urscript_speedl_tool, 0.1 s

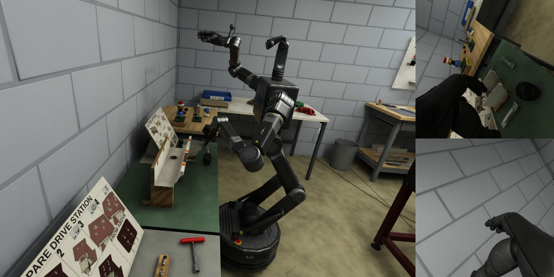R -40 -4 1626, -95 15 -28, -31 -35 88, 96, tips 15 -12 123, 21 106 124, 4 106 125, -13 107 122, -28 104 102. L 43 576 1280, -43 90 11, -8 8 -99, 75, tips 15 -2 124, 23 -92 126, 7 -92 126, -10 -40 66, -21 -39 60. Base. Camera 772, 4 40 92, 100 -9 0

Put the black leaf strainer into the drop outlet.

speedl(in_tool([0.000, 0.000, 0.000, 0.00, 0.00, 0.00]), a=5) # right
rq_move(0) # right
set_thumb([0.000, 0.000, 0.000]) # right
set_index([0.000, 0.000, 0.000]) # right
set_middle([0.000, 0.000, 0.000]) # right
set_ring([0.000, 0.000, 0.000]) # right
set_little([0.000, 0.000, 0.000]) # right
speedl(in_tool([0.145, -0.108, 0.132, -0.18, 0.00, 0.00]), a=5) # left
rq_move(54) # left
set_thumb([0.000, 0.000, 0.000]) # left
set_index([0.000, 0.000, 0.000]) # left
set_middle([0.000, 0.000, 0.000]) # left
set_ring([0.000, 0.000, 0.000]) # left
set_little([0.000, 0.000, 0.000]) # left
set_base([0.000, 0.000, 0.00])
